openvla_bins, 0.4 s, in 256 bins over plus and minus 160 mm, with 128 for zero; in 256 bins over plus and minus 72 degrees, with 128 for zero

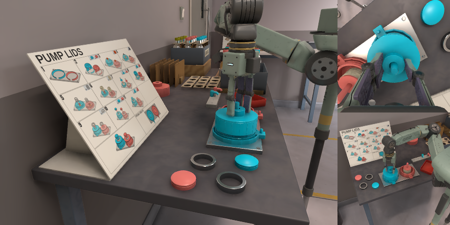R 186 -15 656, 3 94 35, -77 24 -59, 42. Base. Camera 315, -2 -94 -35

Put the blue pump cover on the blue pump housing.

128 128 128 130 207 158 82 128 128 128
